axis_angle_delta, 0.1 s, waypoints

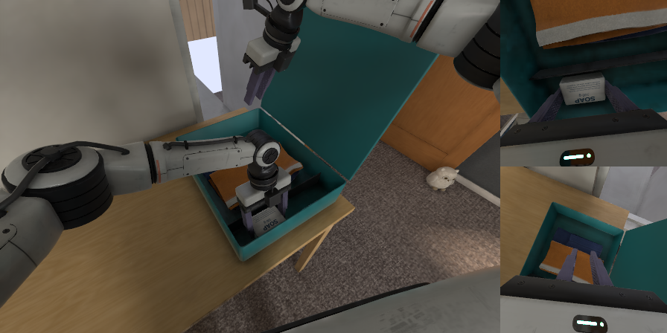R 650 -160 1040, 32 20 -93, 52 -85 0, 32. L 386 -129 800, -17 -5 -98, 30 -95 0, 94. Base. Head -14 49. Camera 146 -19 1337, 64 -16 -75, -25 -97 0

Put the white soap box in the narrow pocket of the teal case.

right position: 0.0 0.0 -0.1; rotation: -0.96 -0.27 0.02 0.4
left position: 0.0 0.0 -2.4; rotation: -0.22 -0.91 0.36 0.2; gripper: 8.4
base: 0.0 0.0 0.0
head: 1.0 -0.1
